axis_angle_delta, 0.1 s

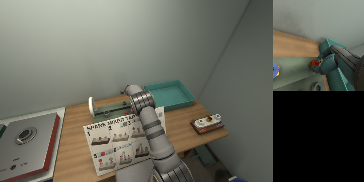R 638 -58 65, 0 0 -100, 68 -74 0, 10, tips 13 22 104, 13 54 105, 5 37 54. Base. Camera 20 134 758, 70 -22 -68, -30 -95 0

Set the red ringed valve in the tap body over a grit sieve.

position: -0.8 -0.3 4.2; rotation: -0.02 0.00 1.00 2.3; gripper: 0.0; thumb: 0.1 1.4 -0.4; index: 0.2 -1.4 -0.5; middle: 0.0 0.1 -0.2
